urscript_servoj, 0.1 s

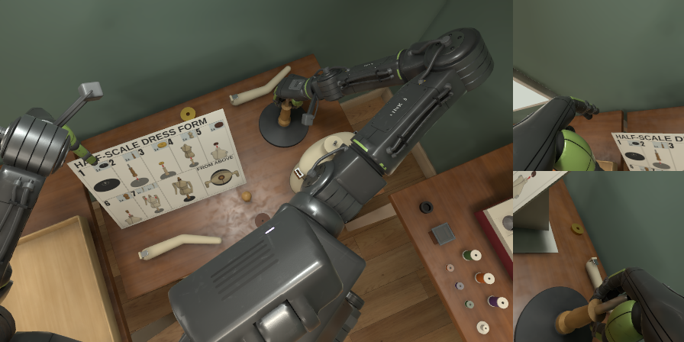R joints 24 113 -73 123 21 -7 67, 288 -454 138, 0 -2 -100, 98 18 0, 14, tips 9 34 123, 24 64 125, 6 60 123, -10 42 57, -22 42 51. L joints 114 18 -78 92 77 -98 72, 491 6 491, 0 0 -100, -100 0 0, 96, tips 15 12 123, 23 -106 124, 6 -106 125, -10 -40 66, -21 -39 59. Torso joints 466. Base. Camera 69 -40 1109, 17 -19 -97, -79 -61 -1
servoj([0.4194, 1.9658, -1.2739, 2.1542, 0.3606, -0.1184, 1.1728]) # right
rq_move(219) # right
set_thumb([0.009, 0.034, 0.123]) # right
set_index([0.024, 0.064, 0.125]) # right
set_middle([0.006, 0.060, 0.123]) # right
set_ring([-0.010, 0.042, 0.057]) # right
set_little([-0.022, 0.042, 0.051]) # right
servoj([1.9830, 0.3061, -1.3583, 1.6000, 1.3524, -1.7139, 1.2551]) # left
rq_move(0) # left
set_thumb([0.015, 0.012, 0.123]) # left
set_index([0.023, -0.106, 0.124]) # left
set_middle([0.006, -0.106, 0.125]) # left
set_ring([-0.010, -0.040, 0.066]) # left
set_little([-0.021, -0.039, 0.059]) # left
set_torso([0.466])
set_base([0.000, 0.000, 0.0000])

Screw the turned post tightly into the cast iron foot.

servoj([0.4280, 1.9678, -1.2768, 2.1704, 0.3603, -0.1341, 1.1772]) # right
rq_move(255) # right
set_thumb([0.016, 0.041, 0.121]) # right
set_index([0.022, 0.059, 0.124]) # right
set_middle([0.006, 0.058, 0.123]) # right
set_ring([-0.011, 0.043, 0.056]) # right
set_little([-0.021, 0.042, 0.051]) # right
servoj([1.9827, 0.3094, -1.3578, 1.6032, 1.3524, -1.7138, 1.2555]) # left
set_little([-0.021, -0.039, 0.060]) # left
set_base([0.000, 0.000, -0.0001])
